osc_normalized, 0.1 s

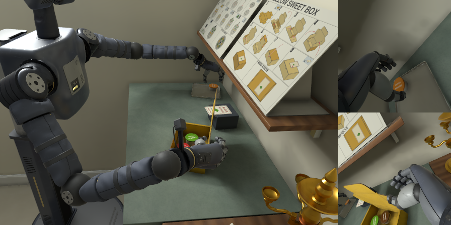R 626 -195 224, 7 95 -31, 100 -8 -1, 24, tips 15 27 125, 21 66 125, 4 66 125, -12 67 121, -28 69 109. L 678 550 91, 16 27 -95, -98 -7 -18, 69, tips 15 -5 124, 21 -89 125, 4 -89 126, -12 -90 121, -27 -90 109. Base. Camera 546 -841 717, -7 85 -53, 99 11 4

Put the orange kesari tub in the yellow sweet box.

[0.000, 0.000, 0.000, 0.000, 0.000, 0.000, 0.50, 0.000, 0.000, 0.000, 0.000, 0.000, 0.000, 0.000, 0.000, 0.000, 0.000, 0.000, 0.000, 0.000, 0.000, 0.000, 0.015, 0.090, -0.024, -0.002, -0.007, 0.014, -0.45, 0.000, 0.000, 0.000, 0.000, 0.000, 0.000, 0.000, 0.000, 0.000, 0.000, 0.000, 0.000, 0.000, 0.000, 0.000, 0.000, 0.000, 0.000]
